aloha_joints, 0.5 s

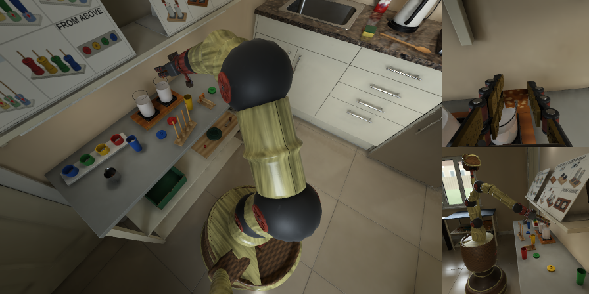R joints 18 -7 46 83 86 23 -100, 759 -122 183, 85 14 -51, 17 -99 1, 34. Torso joints 28. Base. Camera 28 146 685, 40 -34 -85, -65 -76 0
[0.316, -0.130, 0.802, 1.454, 1.493, 0.407, -1.753, 0.26, 0.028, 0.000, 0.000, 0.000]

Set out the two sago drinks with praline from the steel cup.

[0.323, -0.126, 0.862, 1.419, 1.547, 0.432, -1.816, 0.24, 0.028, 0.000, 0.000, 0.000]
